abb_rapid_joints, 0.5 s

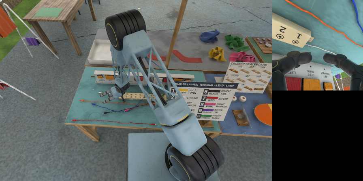R joints -31 57 0 115 -13 -18 -71, 614 359 941, 32 28 -91, -45 89 12, 23, tips 0 -24 158, 30 125 157, 0 22 160, -30 125 157. Torso joints 771. Base. Head -2 57. Camera 11 202 1910, 55 -2 -83, -3 -100 0
MoveAbsJ [-30.7,57.3,0.5,115.5,-13.1,-17.9,-71.2], vmax, fine, tool0;
g_MoveTo 22.9;
Set_thumb [0.0,-24.2,158.0];
Set_index [30.3,124.6,157.1];
Set_middle [0.0,22.0,160.3];
Set_ring [-30.3,124.8,156.9];
Set_torso [771.2];
Set_base [0.0,0.0,0.0];
Set_head [-1.6,56.6];

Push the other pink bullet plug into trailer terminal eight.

MoveAbsJ [-26.2,61.6,17.5,102.9,-38.1,1.3,-86.1], vmax, fine, tool0;
g_MoveTo 22.7;
Set_thumb [0.0,-24.5,157.9];
Set_index [30.3,124.0,157.2];
Set_middle [0.0,22.4,160.5];
Set_ring [-30.3,125.2,157.0];
Set_torso [770.0];
Set_head [-1.7,56.6];
